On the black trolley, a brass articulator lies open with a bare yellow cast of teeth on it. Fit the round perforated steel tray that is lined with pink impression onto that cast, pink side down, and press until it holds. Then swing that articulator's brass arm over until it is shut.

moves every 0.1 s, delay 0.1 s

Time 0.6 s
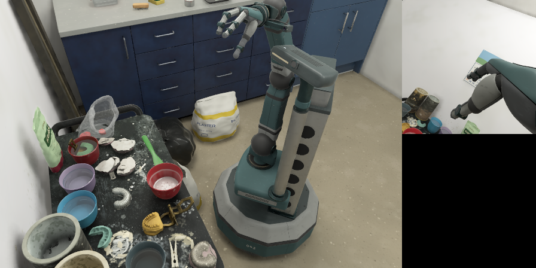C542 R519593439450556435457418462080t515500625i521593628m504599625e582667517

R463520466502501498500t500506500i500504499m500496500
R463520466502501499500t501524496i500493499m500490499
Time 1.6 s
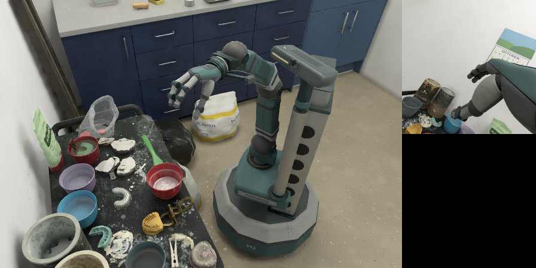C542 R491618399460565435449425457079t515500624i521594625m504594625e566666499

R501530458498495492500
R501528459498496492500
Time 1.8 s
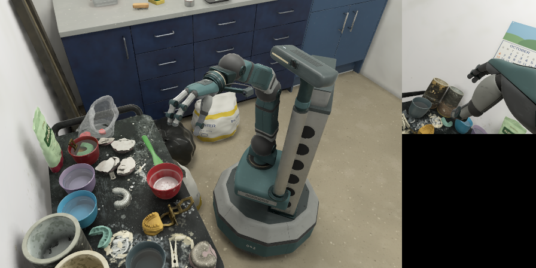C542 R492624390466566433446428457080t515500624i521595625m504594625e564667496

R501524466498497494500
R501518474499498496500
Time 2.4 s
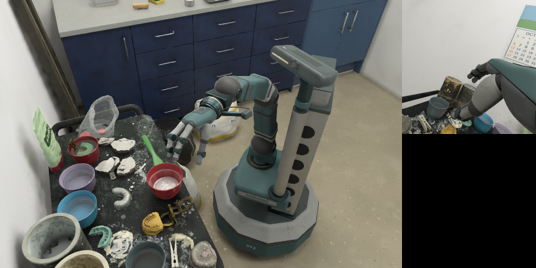C542 R492634376475567430442432456080t515500624i521595625m504594625e561668489

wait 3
Re502496503
Re503494504
Re504490506
Re505486508
R500501500e504489506
Re508477512
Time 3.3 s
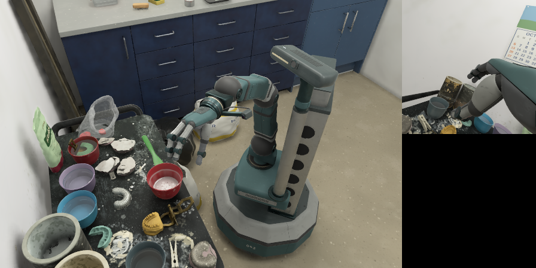C542 R492634376475567430442432456080t515500624i521595625m504594625e561668489

Re508476512
Re506484508
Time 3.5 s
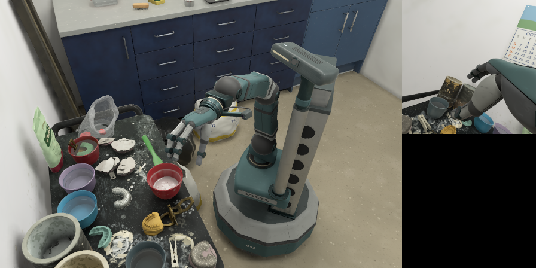C542 R492634376475567430442432456080t515500624i521595625m504594625e562665491

Re505483508
Re506483508
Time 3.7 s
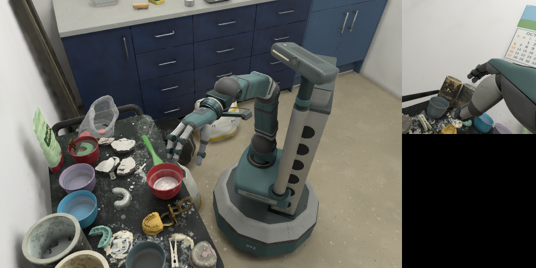C542 R492634376475567430442432456080t515500624i521595625m504594625e562666491

Re506483508
Re506483508
Re506483508
Re506483508
Re506483508
Re506483508
Re506483508
Re506483508
Re506483508
Re506483508
Re506483508
Re506483508
Re506483508
Re506483508
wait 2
R500499500
R500496500e500496500
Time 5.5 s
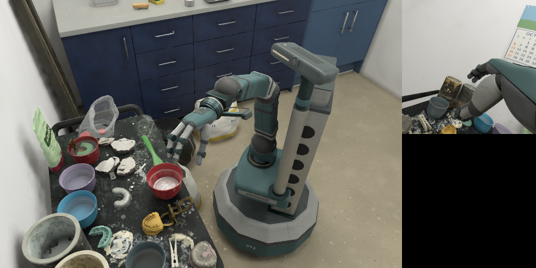C542 R492634376475567430442432456080t515500624i521595625m504594625e562666491

R500492500e500492500
R500488500e500487501
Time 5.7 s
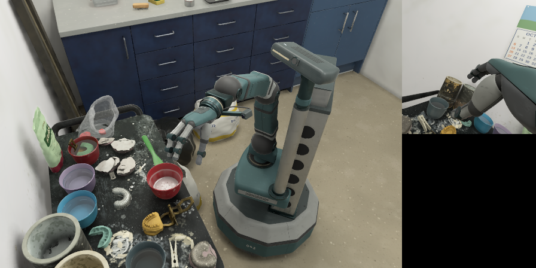C542 R492633376475567430442432456080t515500624i521595625m504594625e561665490

R500485500e500484501
R500481500e500480501
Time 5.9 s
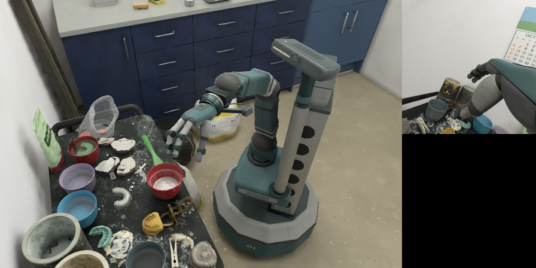C542 R492631376475567430442432456080t515500624i521595625m504594625e561663490

R500477501e500478500
R500473501e499478498
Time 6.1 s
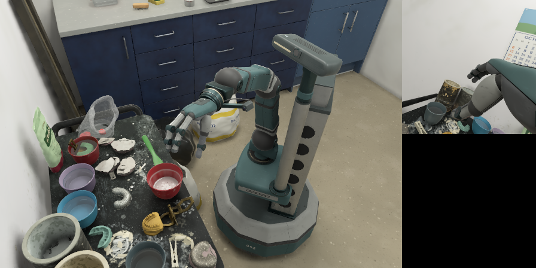C542 R492626376475567430442432456080t515500624i521595625m504594625e561659490

R500472500e498479497
R500474500e498479497
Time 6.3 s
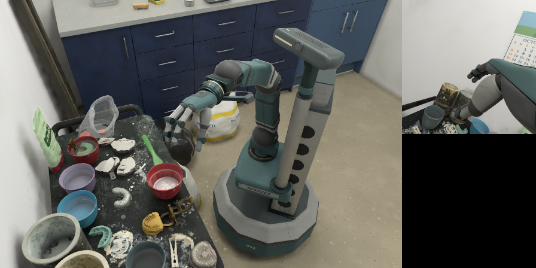C542 R492620376475567430442432456080t515500624i521595625m504594625e561654490

R500479500e500479500
R500480500e501479501
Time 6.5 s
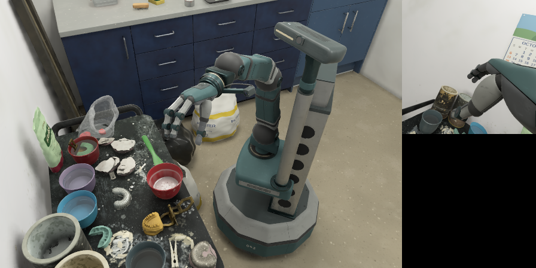C542 R492615376475567430442432456080t515500624i521595625m504594625e561650489

R500479500e500478500
R501477500e500478500
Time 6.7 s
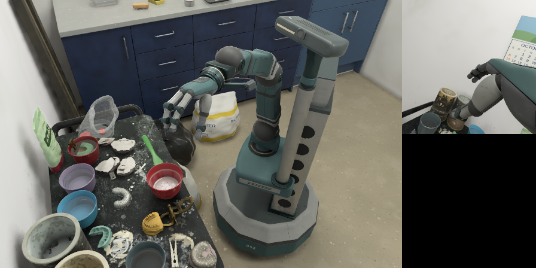C542 R492611376475567430442432456080t515500624i521595625m504594625e561646490

R500479500e500478501
R500478500e500478500
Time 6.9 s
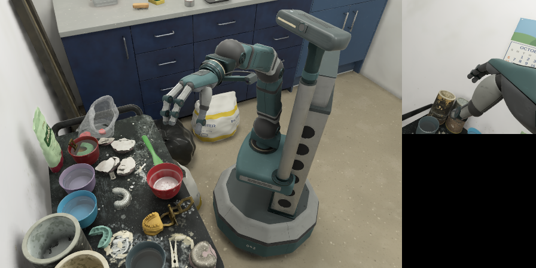C542 R492606376475567430442432456080t515500624i521595625m504594625e561641490

R500479500e500478501
R500478500e500478500
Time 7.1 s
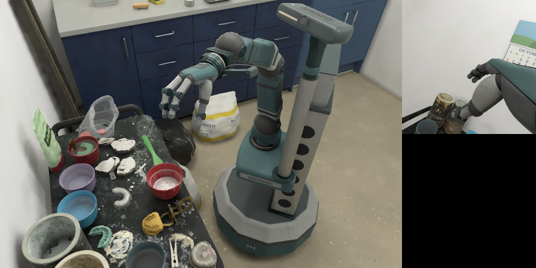C542 R492602376475567430442432456080t515500624i521595625m504594625e561636490

R500478500e500478500
R500477500e500478500
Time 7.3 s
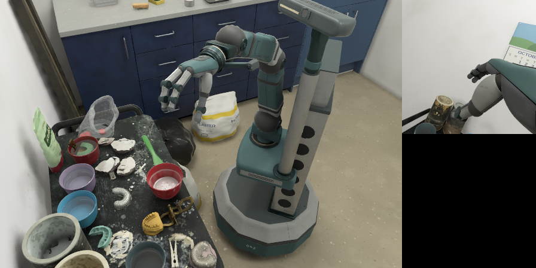C542 R492597376475567430442432456080t515500624i521595625m504594625e561632490

R500478500e500478501
R500478500e500478500
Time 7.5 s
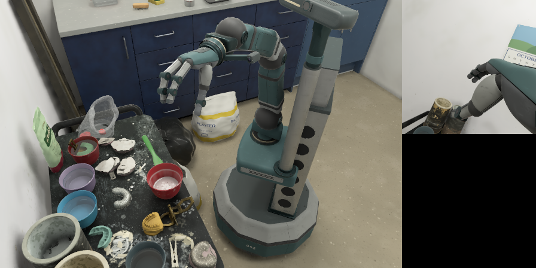C542 R492594376475567430442432456080t515500624i521595625m504594625e561627489

R500479500e500478501
R500478500e500478500
